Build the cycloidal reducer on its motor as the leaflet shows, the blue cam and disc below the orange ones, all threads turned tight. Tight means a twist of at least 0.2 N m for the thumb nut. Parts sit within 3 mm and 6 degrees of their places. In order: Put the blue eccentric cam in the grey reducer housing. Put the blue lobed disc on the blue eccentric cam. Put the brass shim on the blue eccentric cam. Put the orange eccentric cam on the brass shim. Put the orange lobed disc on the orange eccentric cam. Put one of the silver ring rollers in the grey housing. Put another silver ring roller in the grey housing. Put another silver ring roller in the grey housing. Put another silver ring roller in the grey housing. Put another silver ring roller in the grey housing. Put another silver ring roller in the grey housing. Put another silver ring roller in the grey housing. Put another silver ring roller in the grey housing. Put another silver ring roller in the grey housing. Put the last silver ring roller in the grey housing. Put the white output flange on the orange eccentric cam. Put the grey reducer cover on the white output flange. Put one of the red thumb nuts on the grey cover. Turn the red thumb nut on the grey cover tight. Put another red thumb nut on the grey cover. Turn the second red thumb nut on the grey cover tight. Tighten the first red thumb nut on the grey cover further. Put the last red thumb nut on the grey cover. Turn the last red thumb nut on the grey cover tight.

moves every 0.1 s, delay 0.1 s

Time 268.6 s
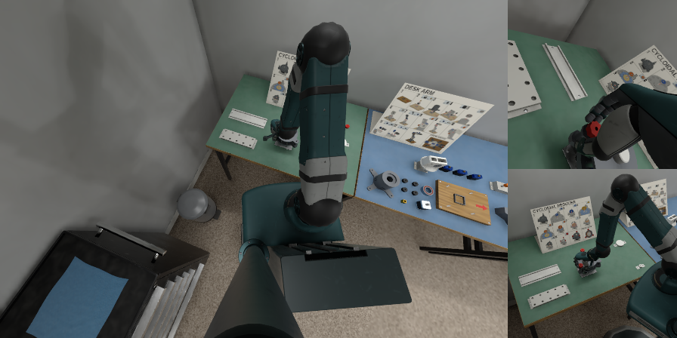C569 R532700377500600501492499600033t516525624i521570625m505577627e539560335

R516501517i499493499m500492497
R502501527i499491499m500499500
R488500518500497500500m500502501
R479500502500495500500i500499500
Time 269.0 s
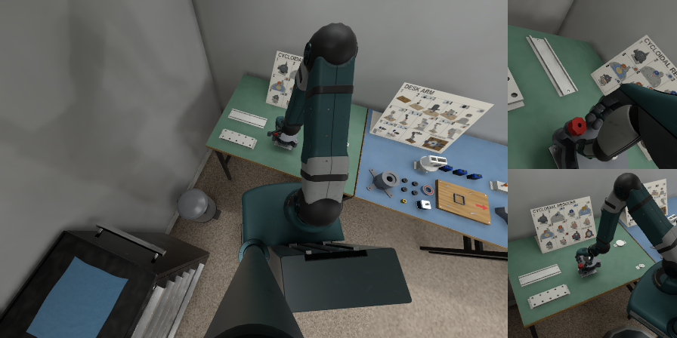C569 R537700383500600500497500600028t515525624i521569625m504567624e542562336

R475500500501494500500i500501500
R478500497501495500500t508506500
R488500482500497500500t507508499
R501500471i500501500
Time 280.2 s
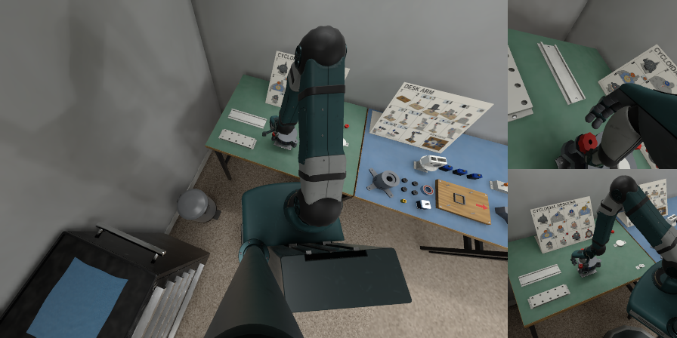C569 R528702383500600500489500599037t502518624i521569625m504569626e536563337

R514500483500503500500t504502500
R523500498500506500500t498498500
R529501500499508500500m499494498
R528501502499507500500t497498500m498491497
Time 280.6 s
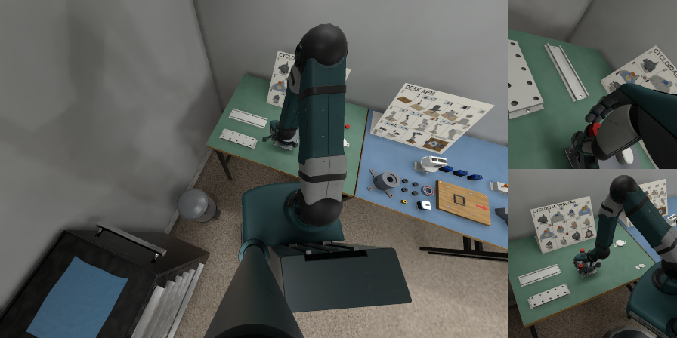C569 R532701377500600501491499600032t518526624i521569625m506577627e539562336

R518501518m499491497
R505501527500501500500i498491499m499497499
R489500517500497500500i500496500m500501501
R479499502500495500500i500499500
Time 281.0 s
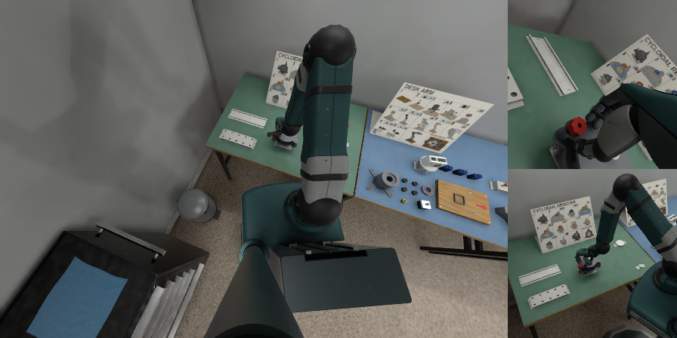C569 R537702383500600500497500600029t516524624i521570625m504567624e542563337

R475499500500494500500i500501500
R478500500500493499500t510503501i500501500m500501500
R490500492501491495500t516506501
R503499487502489492500t514511500
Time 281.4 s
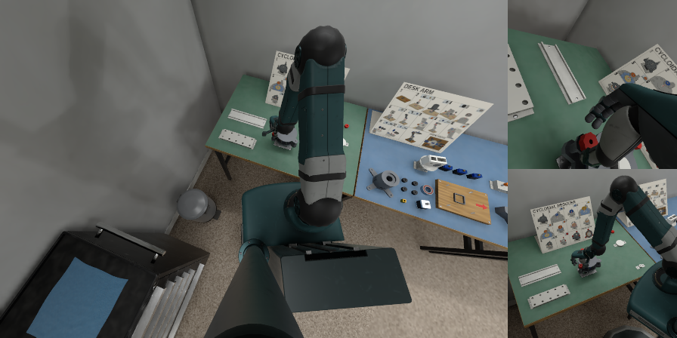C569 R528702383501600500488501599038t507516624i521569625m504569625e537563337

R512500489502488490500t504504500
R510501496503486489500t499500500
R504502499504485488500
R500502499503486490500
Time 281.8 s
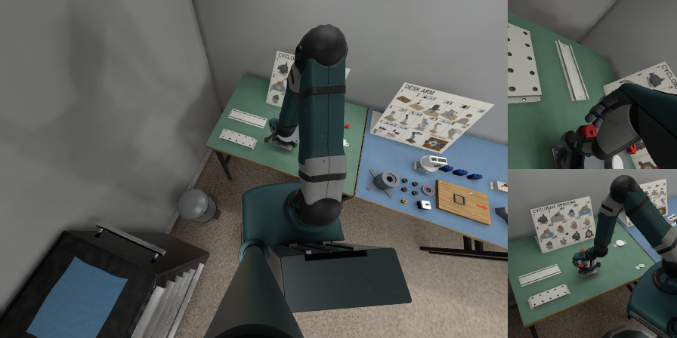C569 R532702380514599504472500596029t518526625i521569625m504569625e537562336

R500500499502492494500
Rt499499500
hold
hold
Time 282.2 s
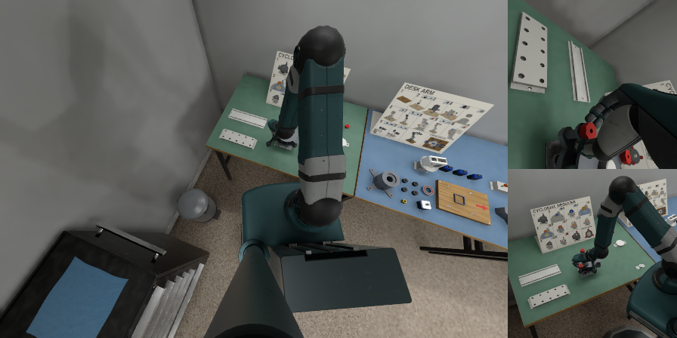C569 R532702380522597510459500591030t516525624i521569625m504569625e537563337

R499500500
Rt500504500i500497500m500497500
R500500500499502502500t500505500i500495500m500495500
R500499500499505503500t500505500i500495500
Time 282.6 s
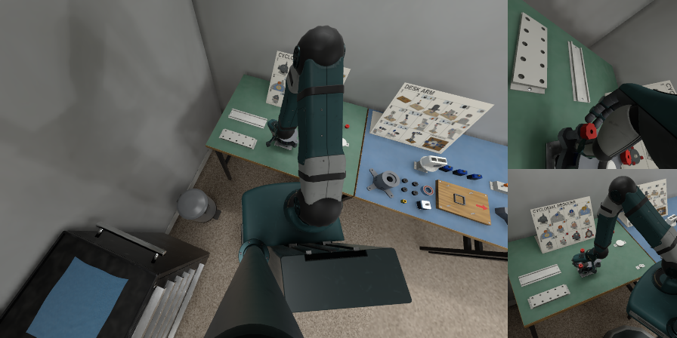C569 R532702379522597510460500591027t515526624i521568625m504568625e537563337

R501499501498506505500t500505500i500495500m500495500
R501499500498507505500t500504500i500495500m500495500
R500499500t500503499i500498499m500499499
Rt501517494i500490496m500495497
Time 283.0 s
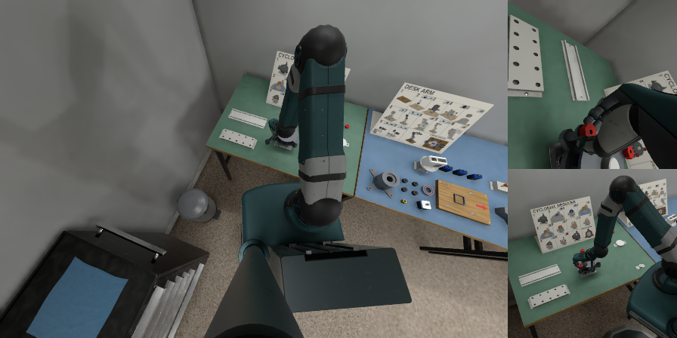C569 R532702380517598506468500595020t515529625i521563626m504564626e538562336

Rt503530487i499482492m501490495
Rt505535484i499478491m501487495
hold
Rm500486495
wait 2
R501499500500502502500
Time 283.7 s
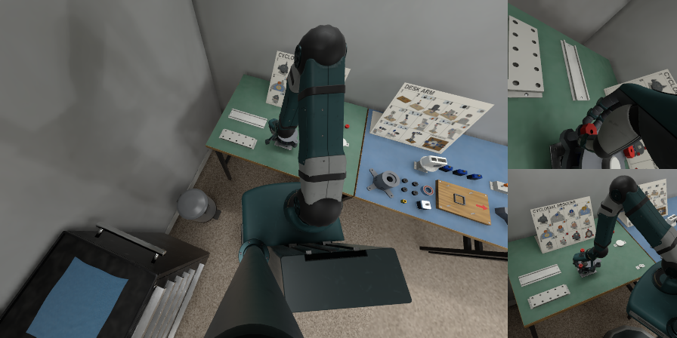C569 R532702379517598506468500595015t515532624i523560624m504564625e538562336

R501499501499505503500
R501499501498509506500
R502499501498512508500
R502499501498515510500
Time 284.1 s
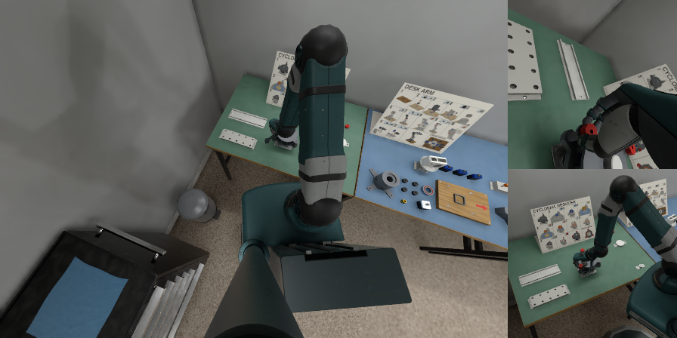C569 R532702380512599503474500597015t515532624i523560624m503564625e538562336

R503499501498516511500
R503499501499517511500
R503498500500517511500t509534484m501486494
R504498500500517511500
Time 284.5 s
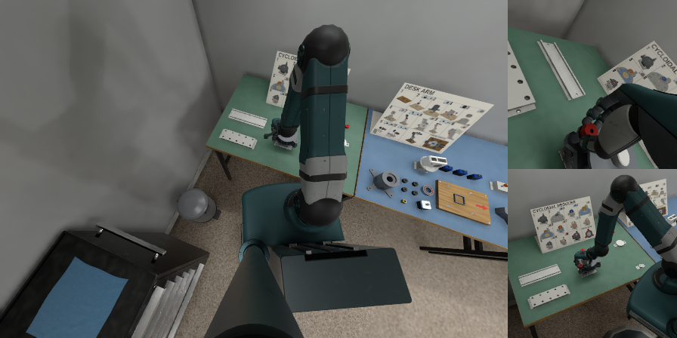C569 R532702380498600500495500600015t511532624i523559624m503564625e540562336

R504499500501517512500
R504499500501516511500t513533484
R505499500502515511500
R505499499501513509500t516534484m501485494
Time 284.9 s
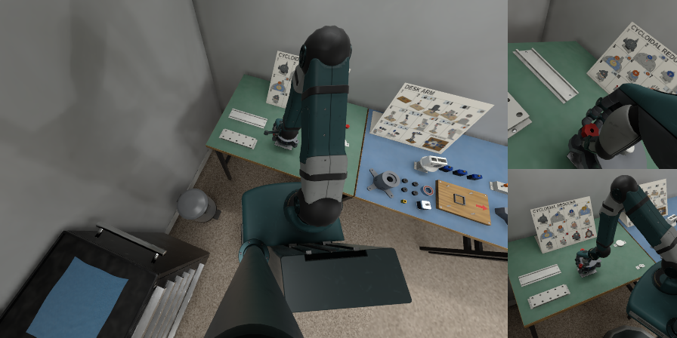C569 R532701380483598503518500598014t508533623i523558624m503565625e541563337

R504499499501510507500
Rt518534484
R504499499500503502500
Rt519535483
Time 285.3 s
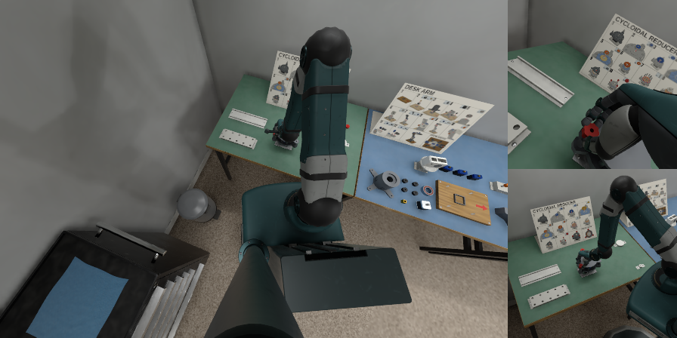C569 R533701380475596508529500596014t508532623i524557624m504565624e542564338

hold
R502500500500500500500t500532485i496481491m501484496
R502500499t497528486m501485496
Rt493517492m501487496
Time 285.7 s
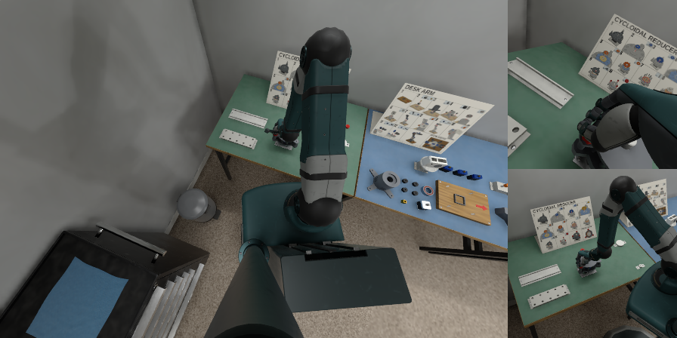C569 R533701381474596509530499596000t527549618i524555623m504562624e542564337

Rt493519491i492483492m501488495
R500499499500500500500t493519490m501487495
Rt493520490i490482492
Rt493520489m500486494
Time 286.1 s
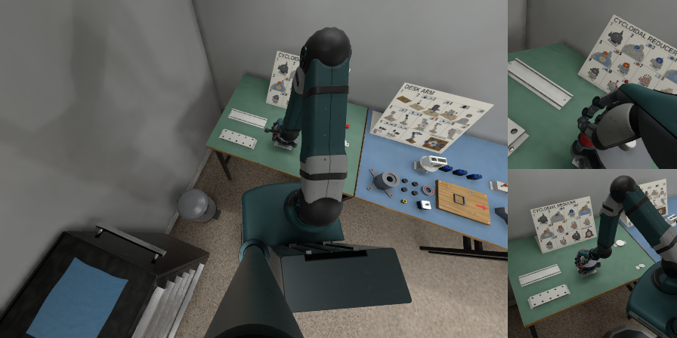C569 R532701381474596509529499596000t527548619i530555624m504560625e541564337

hold
Rt495517489i494479490m501487494
hold
Rt497515489
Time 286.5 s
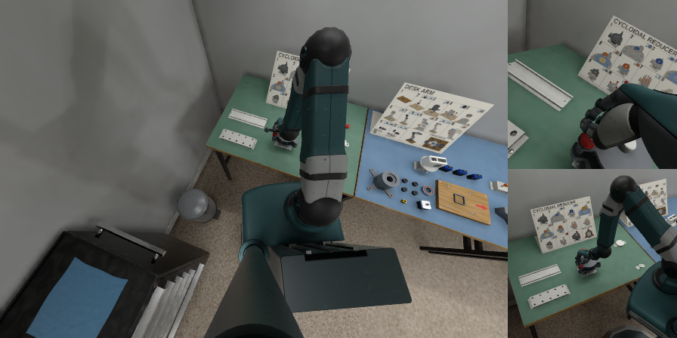C569 R532701382474596509530499596000t524551618i524557625m503558625e541564337

Rt496510492i497484493m501490495
R500501496t492492500i499499499m500500498
Rt491473505i500515503m500510500
Rt491468505i501520503m500514500
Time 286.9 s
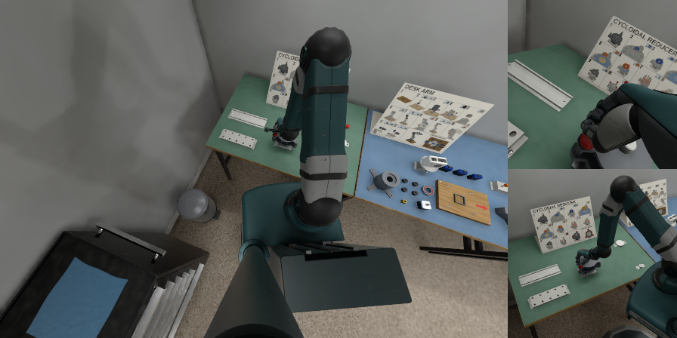C569 R532701382474596510530499595000t523549616i521557625m504559624e541564337

Rt490466507i500516502m500513501
R502503495t489469506i500506500m500506501
Rt493485502i500500499
Rt500501501
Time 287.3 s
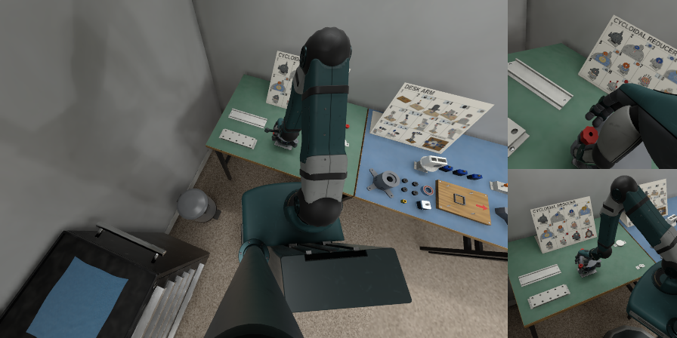C569 R532701381474596509530499596044t513514623i522574627m504572625e541564338

Rt502507500i500499499
Rt503508500
Ri500499499
Rt501503501
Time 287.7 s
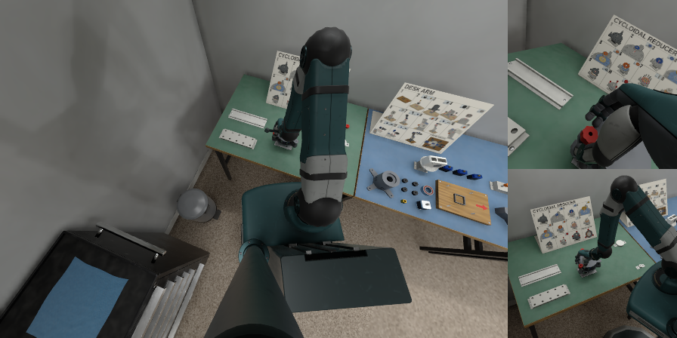C569 R532701381474596509529499596038t514519624i522573626m504572626e541564338

hold
R500501499499499499500t500502501i499499500
R501501496498496496500
R500501496497490492500t500501500
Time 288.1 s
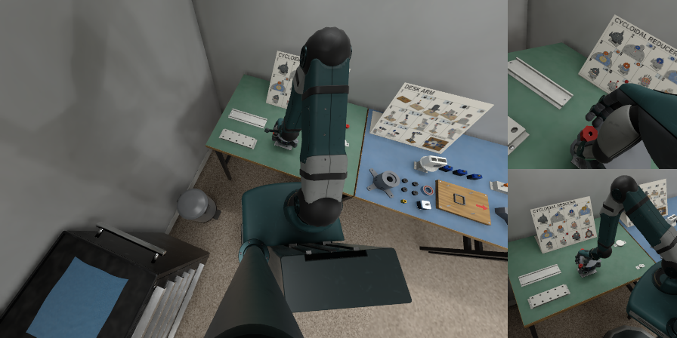C569 R532701381475596508528499596035t515522625i521572626m505572626e541564338

R499501498497483487500m499499500
R497500500498478484500
R496500500499476483500
R496500500500475483500
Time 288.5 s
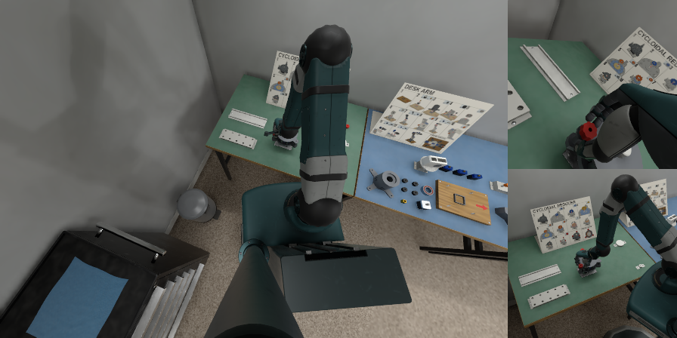C569 R533701380492600501504499600034t515522625i521571626m504571626e540562336

R496500499502476484500
R497500499502480487500
R498501499502486490500
R499501500502492494500
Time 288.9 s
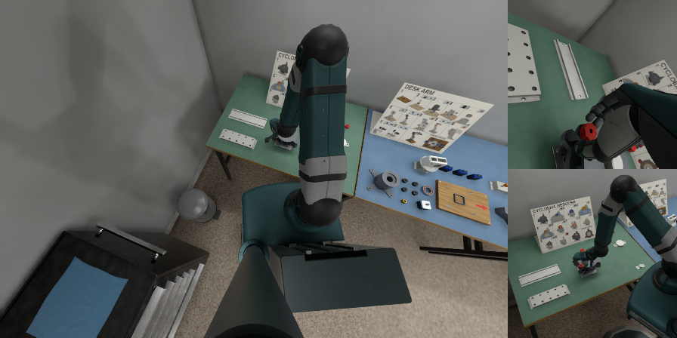C569 R532701379513599504473500596034t515522625i521571626m504571626e538562336

hold
R499500500500499500500
hold
R500499500500500500500t500502500i500498500m500498500
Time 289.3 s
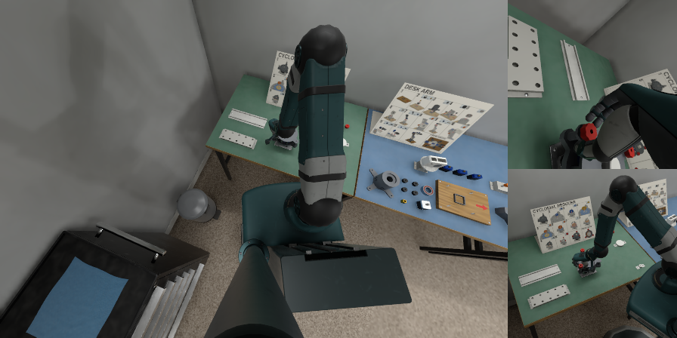C569 R532702379516598506468500595034t515522625i521571626m504571626e538562336

Rt500505500i500494500m500494500
Rt500505500
Rt500505500i500494500m500494500
Rt500505500i500494500m500494500
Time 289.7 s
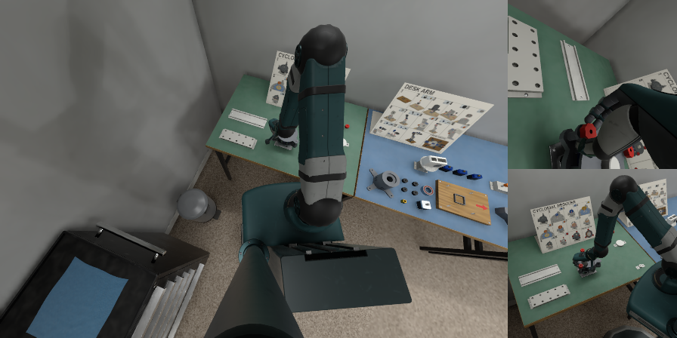C569 R532701379516598506468500595025t515527625i521566626m504566626e538562336

Rt500505500i500494500m501499500
Rt500502500i500498499
Rt501514495i500490496m501493497
Rt502526490i499482493m500488495
hold
Rt502524491i499483494m500488496
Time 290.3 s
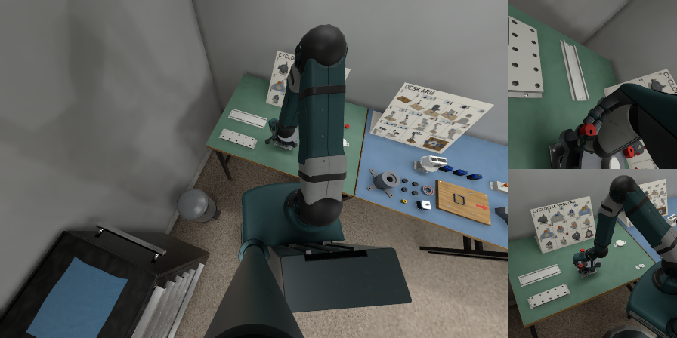C569 R532702379516598506468500595017t515531624i521562625m504564626e538562336

Rt503527489i499481493m501487495
Rt504531486i499479491m501486494
R501500500499502501500t504534484i499477490m501485493
R502500500499504503500
R503499500499508505500t505534484
R505499501498512508500m501486494
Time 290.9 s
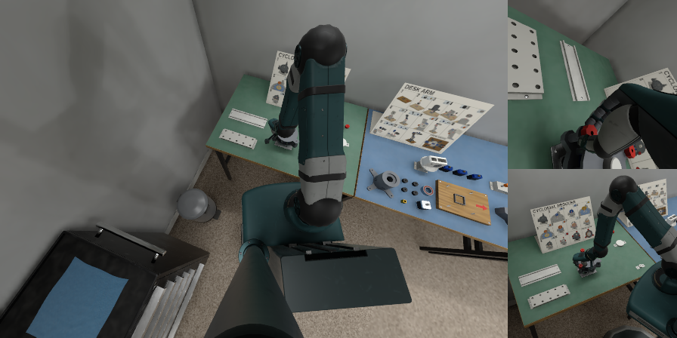C569 R532702379515599505470500595016t513531624i517561625m504563625e538562336

R505499501498515510500
R506499500498516511500
R506499500499517511500
R507499500499518512500
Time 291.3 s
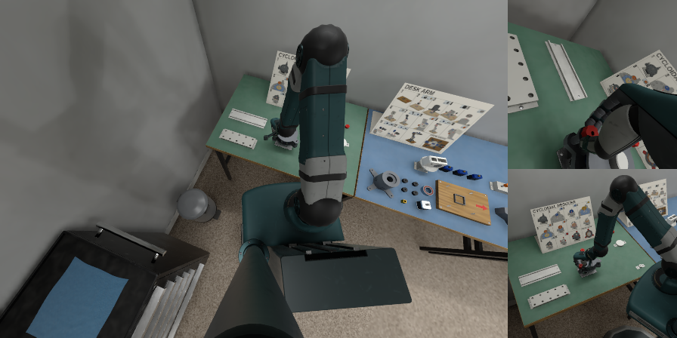C569 R532701380503600501488500599016t511531624i517560625m504564626e539562336

R507499499500518512500t511535484
R508499499500518512500
R508499498501517512500
R507499497502516511500t513535484i502479491m501484494
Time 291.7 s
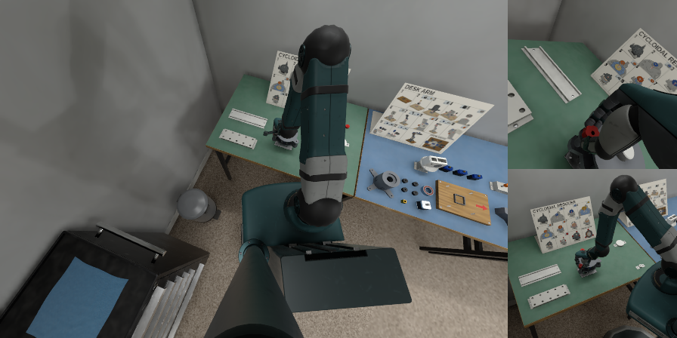C569 R532701380487599502511500599017t509531624i518560625m504565625e541563336

R507500497502514510500
R507500497501511507500
R506500497500507505500t515535484
Rt516536484
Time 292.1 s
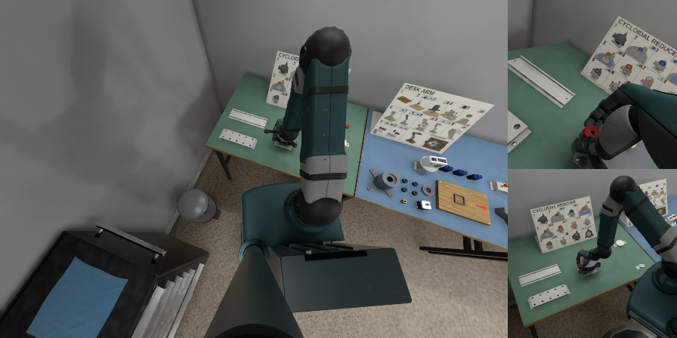C569 R532701380475597508527499596017t508531624i518560625m504565625e541564337

hold
Rt517536483
R501500500500500500500
Rt503533484i501478490m500483495
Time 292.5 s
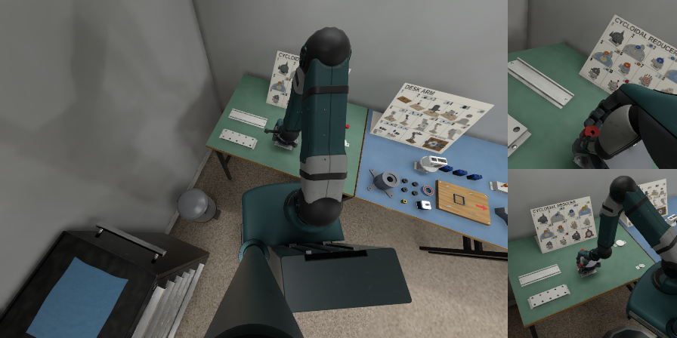C569 R532701380474596509529499596013t517534624i518558625m504565625e542564337

Rt496518491
R502499494i501481491
R500500494i498479490m501486494
Rt495517491
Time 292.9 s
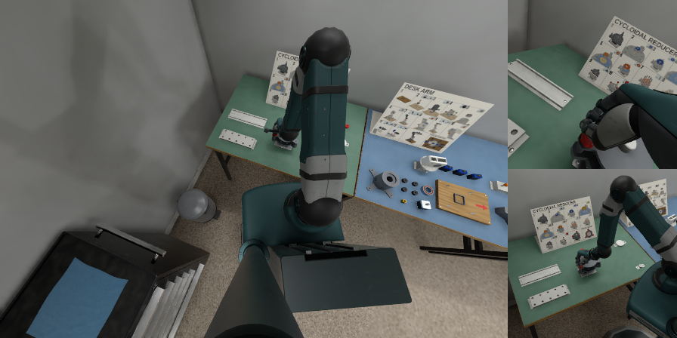C569 R532701381474596509529498596000t525550618i522556624m503560626e541564337

Rt495516491m502485493
Rm502485493
Rt497514491m501485494
Rt496507495i500486494m500489495
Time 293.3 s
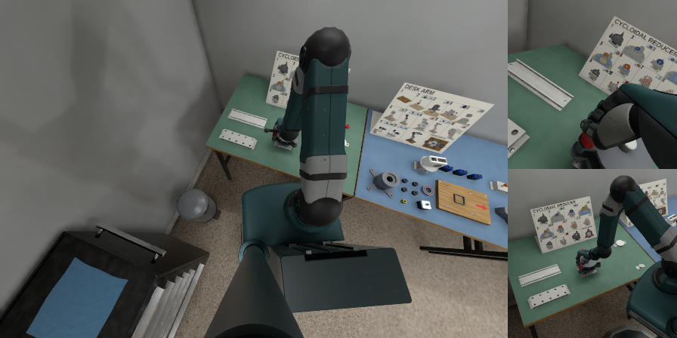C569 R532701381474596509529499596000t524551618i520556624m505560626e541564337

Rt493488502i500502500m499500498
R501501495t491472505i501516503m499509499
Rt492471505i501519503m499511500
Rt491470505i501515502m500510500
